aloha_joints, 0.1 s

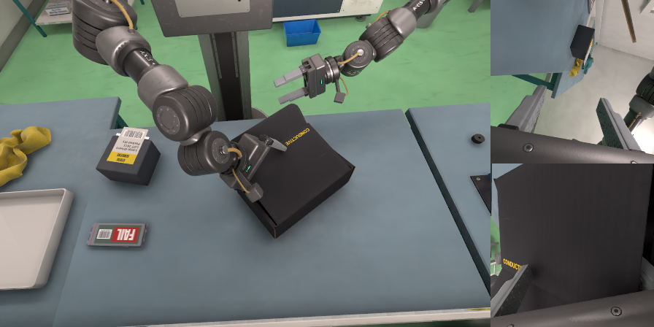R joints 99 -9 -120 45 -35 56 -48, 610 120 95, -25 57 -78, 57 -57 -59, 106. L joints 76 75 -105 134 -4 14 -26, 388 176 119, 20 -95 -26, 9 -24 97, 66. Torso joints 684. Base. Camera 879 79 614, -48 -2 -88, 5 100 -5
[1.323, 1.315, -1.825, 2.340, -0.069, 0.246, -0.445, 0.60, 1.721, -0.161, -2.101, 0.785, -0.614, 0.980, -0.839, 0.97, 0.684, 0.000, 0.000, 0.000]

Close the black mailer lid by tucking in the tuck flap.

[1.323, 1.314, -1.825, 2.339, -0.069, 0.246, -0.445, 0.60, 1.709, -0.193, -2.131, 0.716, -0.600, 1.014, -0.839, 0.97, 0.684, 0.000, 0.000, 0.000]
